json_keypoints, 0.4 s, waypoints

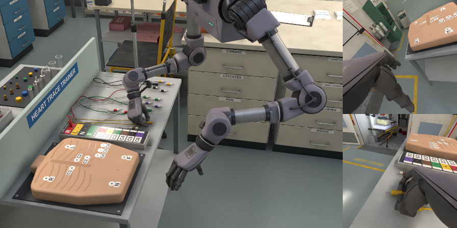R 280 -140 0, -43 21 -88, 61 79 -10, 0, tips 15 34 107, 22 55 108, 5 43 66, -12 41 58, -27 38 54. L 329 383 140, 0 0 -100, -100 0 0, 96, tips 15 12 123, 26 -105 124, 5 -106 125, -16 -106 122, -40 -102 103. Base. Camera 736 1254 1044, -32 -77 -56, -92 39 -1
{"right": {"points": [331.6, -166.0, 104.9, 274.0, -148.2, 0.7, 286.2, -132.2, -1.4], "thumb": [15.1, 34.2, 107.1], "index": [21.7, 55.4, 107.8], "middle": [5.0, 43.4, 65.8], "ring": [-11.5, 40.9, 58.2], "little": [-27.2, 38.0, 53.6]}, "left": {"points": [328.6, 383.0, 260.3, 270.6, 383.0, 140.3, 386.6, 383.0, 140.3], "thumb": [15.0, 12.0, 123.1], "index": [25.9, -105.4, 124.4], "middle": [5.0, -106.2, 125.3], "ring": [-16.1, -106.3, 121.7], "little": [-39.7, -102.0, 103.2]}, "base": [0.0, 0.0, 0.000]}

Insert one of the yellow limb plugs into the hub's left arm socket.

{"right": {"points": [376.1, -167.3, 193.8, 348.0, -162.0, 76.8, 360.2, -146.0, 76.3], "thumb": [16.4, 39.9, 105.2], "index": [21.7, 49.9, 105.9], "middle": [5.0, 44.4, 63.0], "ring": [-11.6, 42.6, 55.7], "little": [-27.3, 39.2, 51.3]}, "left": {"points": [328.6, 382.9, 260.4, 270.6, 382.9, 140.4, 386.6, 382.9, 140.4]}, "base": [-0.1, -0.1, 0.000]}
